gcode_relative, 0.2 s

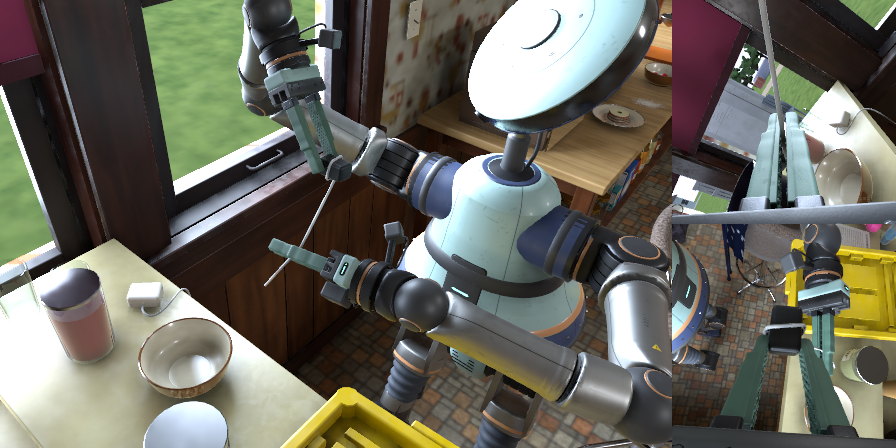R 346 -163 359, 13 60 -79, 98 5 20, 29. L 441 -163 254, 13 -99 -7, -59 -2 -81, 3. Camera 877 298 792, -61 -50 -61, -65 76 3

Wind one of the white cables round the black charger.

T1 G91 G1 X-5.3 Y0.0 Z-8.1 A-0.6 B0.2 C0.9 S0.0
T2 G91 G1 X12.8 Y3.1 Z38.2 A1.4 B-21.1 C2.0 S6.2
